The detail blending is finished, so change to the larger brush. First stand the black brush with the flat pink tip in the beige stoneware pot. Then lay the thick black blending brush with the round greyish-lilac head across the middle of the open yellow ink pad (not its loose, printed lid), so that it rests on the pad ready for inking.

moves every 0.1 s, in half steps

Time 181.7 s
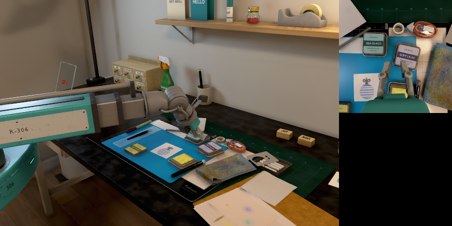C522 R521622494538585536571498429022e478581470

R462510404492514510500
R458510406492514510500
R455510408492514510500
R454508411492514510500
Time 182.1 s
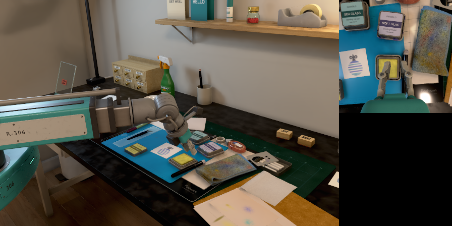C522 R512624474535589528563500422022e470581456

R460506426494512508500
R466506443495508505500
R478506464497506503500
R489502480497504503500
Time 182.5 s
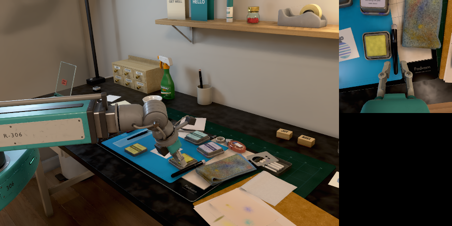C522 R504625461533592523558500418022e463581447

R496500493
R497500497
hold
hold
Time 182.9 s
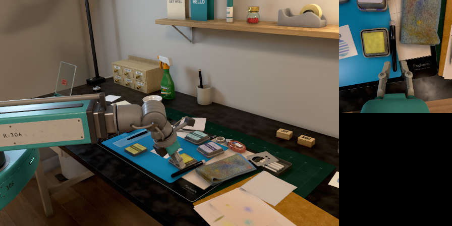C522 R503625460532592522557500418022e463580447

hold
R496502499499502502500
R489506499497502505500
R492504500497500505500
hold
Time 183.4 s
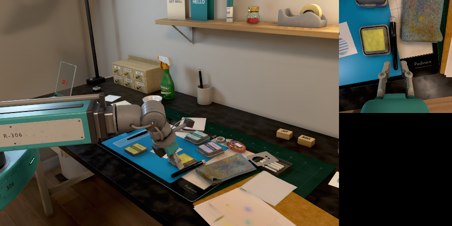C522 R502626460530593520556500417022e462581448

hold
hold
R500504500
R500518500e500518500
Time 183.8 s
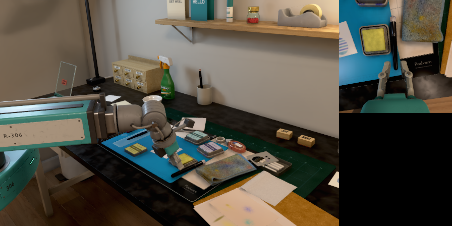C522 R502627460530593520556500417022e463581448

R500532500e500534500
R500540500e500540500
R500532500e500532500
R500516500e500516500
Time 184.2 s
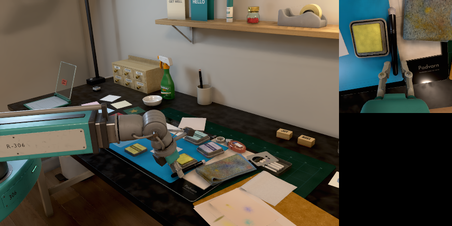C522 R502634460530593520556500417022e463588448

hold
hold
R500500500500500500490
R500500500500500500479
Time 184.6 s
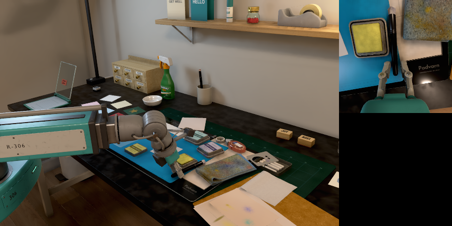C522 R502634460530593520556500417021e463588448

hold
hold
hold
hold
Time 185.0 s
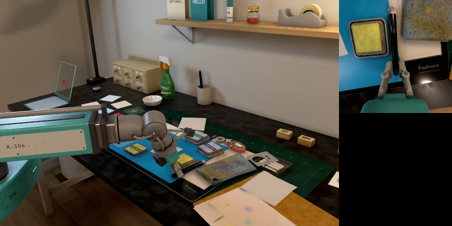C522 R502634460530593520556500417012e463588448

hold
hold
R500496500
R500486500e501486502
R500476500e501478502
